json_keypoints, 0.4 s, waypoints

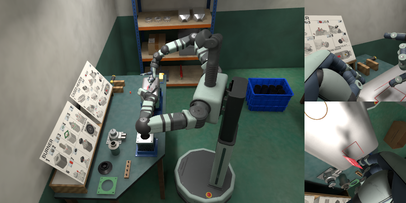R 538 -112 1047, 67 64 -38, -69 32 -65, 69, tips 12 -17 101, 16 93 102, 5 36 62, -8 34 55. L 508 -31 1028, 18 -79 -59, -97 -5 -23, 0, tips 18 -37 68, 14 -41 105, 5 -37 62, -8 -34 55. Base. Camera -80 1054 2060, 32 -66 -68, -92 -38 -7
{"right": {"points": [457.8, -189.4, 1093.1, 568.3, -126.9, 1076.4, 507.0, -97.9, 1018.3], "thumb": [11.9, -17.1, 100.6], "index": [16.0, 93.1, 102.5], "middle": [5.4, 36.5, 62.1], "ring": [-8.4, 33.8, 55.4]}, "left": {"points": [486.5, 62.8, 1099.0, 498.4, -31.9, 1025.6, 517.9, -30.9, 1030.2], "thumb": [18.0, -37.3, 67.9], "index": [14.4, -40.5, 104.7], "middle": [5.2, -36.6, 62.4], "ring": [-8.4, -33.8, 55.3]}, "base": [0.0, 0.0, 0.000]}

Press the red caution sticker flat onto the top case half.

{"right": {"points": [457.6, -189.5, 1093.2, 567.9, -126.9, 1076.3, 507.1, -98.1, 1018.5], "thumb": [12.0, -17.4, 100.8], "index": [16.0, 94.4, 101.4], "middle": [5.4, 36.5, 62.2], "ring": [-8.4, 33.8, 55.5]}, "left": {"points": [486.6, 63.0, 1098.9, 498.6, -31.7, 1025.6, 518.0, -30.7, 1030.1], "thumb": [17.8, -37.3, 67.9], "index": [14.3, -40.3, 104.9], "middle": [5.2, -36.6, 62.3], "ring": [-8.4, -33.8, 55.2]}}
